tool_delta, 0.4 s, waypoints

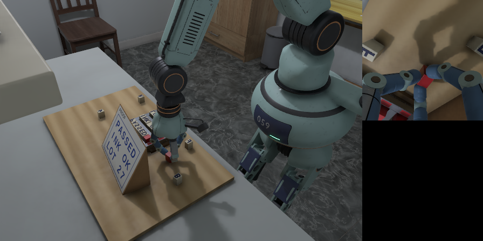R -32 588 588, 0 100 0, -71 0 -70, 13, tips 0 -11 143, 16 5 145, -15 5 145. Base. Camera 1429, 0 62 78, 100 0 0

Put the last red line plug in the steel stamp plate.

R490491478499499527487t500501499i489498495m511498495 B500500500
